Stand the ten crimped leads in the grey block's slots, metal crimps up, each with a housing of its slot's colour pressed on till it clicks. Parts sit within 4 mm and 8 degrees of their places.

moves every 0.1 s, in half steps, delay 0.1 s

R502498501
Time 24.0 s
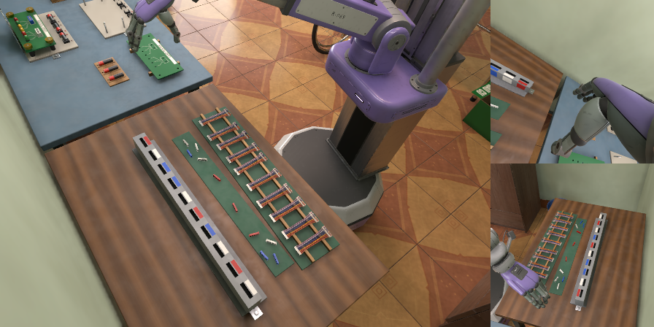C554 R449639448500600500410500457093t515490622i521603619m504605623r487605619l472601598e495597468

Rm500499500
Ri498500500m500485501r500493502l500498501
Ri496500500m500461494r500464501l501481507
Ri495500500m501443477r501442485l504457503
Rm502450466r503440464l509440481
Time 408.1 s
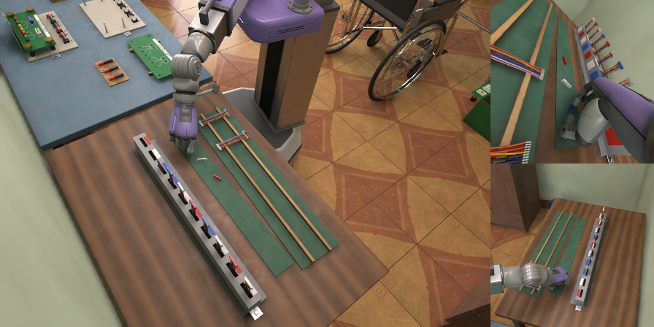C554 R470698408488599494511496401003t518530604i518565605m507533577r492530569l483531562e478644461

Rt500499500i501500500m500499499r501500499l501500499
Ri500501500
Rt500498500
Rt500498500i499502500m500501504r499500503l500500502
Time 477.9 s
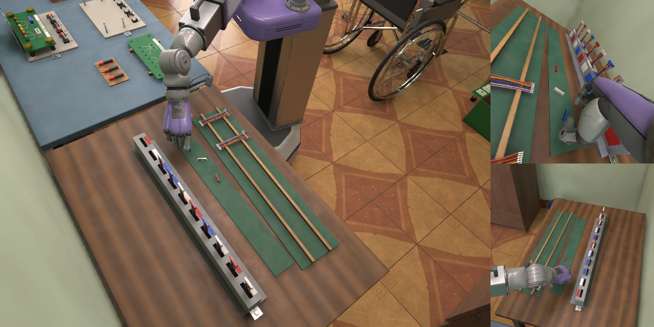C554 R471693406503600496507496400011t517526604i517569605m506536586r492531578l482532570e473640459

R502520501
R499518502
R499512502
R499506502
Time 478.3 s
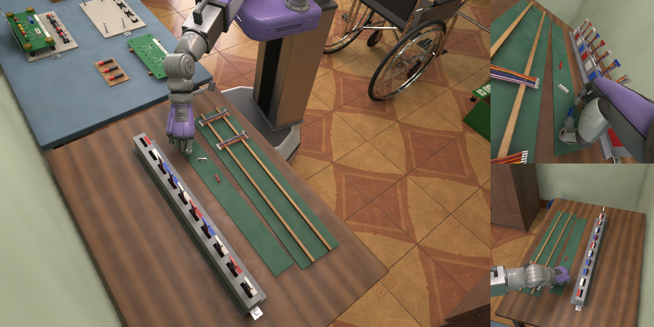C554 R471697407501600496508496400011t517526604i517569605m506536586r492531578l482532570e474643459

hold
hold
Rt500502500i500499500
Rt500505500i500496500
hold
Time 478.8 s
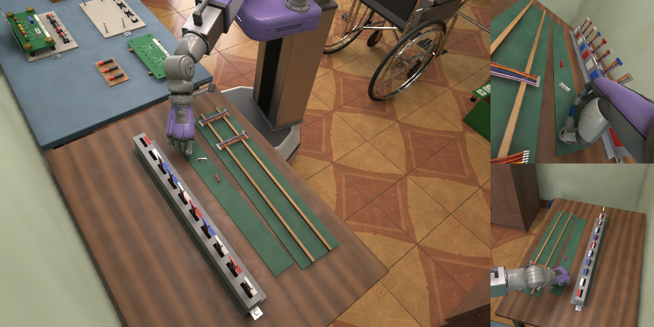C554 R471698407501600496508496400010t517527604i517568605m506536586r492531578l482532570e474644459

Ri500496500
Rt500500499i500498499r500500499
Rt500501499i500498499m501499496r500499496l501500497
Rm501498496l501499496
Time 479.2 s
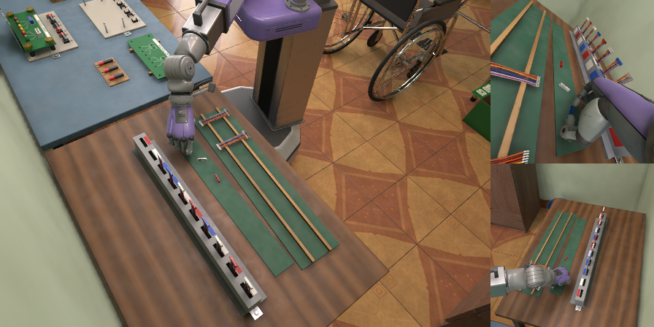C554 R471698407501600496508496400005t517530604i518565605m506536586r492531578l482532570e474644459

Rt501503499i501497499m500498496r500499496
R499496502m500498496r500499496l501499496
Rt500503499m500499496r500499496
Ri500496499m500499496r500499496l501500497
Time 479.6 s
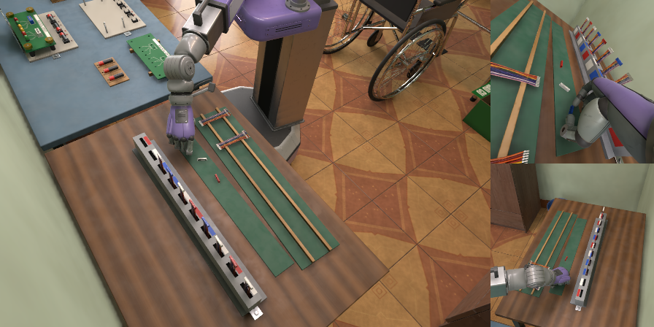C554 R471698407501600496508496400004t518530604i518565605m507533581r492530573l483531565e474644459

Rm500500497r500499496l501500498
hold
Ri501496498m500500498r500500497
R499496502t500506498i501494497m500500497r500500497l500500499
